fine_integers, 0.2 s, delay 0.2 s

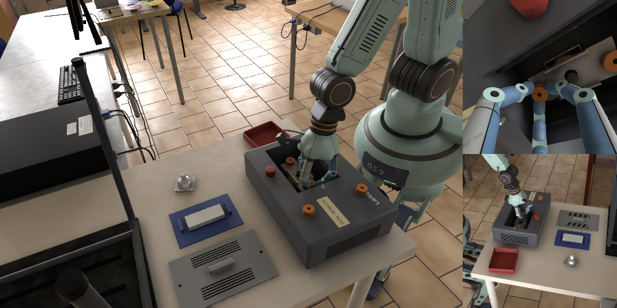R 342 -58 75, 21 3 -98, -97 -16 -21, 19, tips 0 -18 147, 15 9 146, -16 8 147. Base. Camera 825 254 664, -46 -60 -65, -74 67 -9
34182,-5829,7479,-22685,19301,-2110,1937,0,-1808,14682,1504,880,14624,-1565,792,14673,0,0,0

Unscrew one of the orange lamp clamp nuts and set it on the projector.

34246,-5934,7515,-28091,8857,-935,368,0,-588,14150,99,68,13892,-96,90,13936,-3,2,0
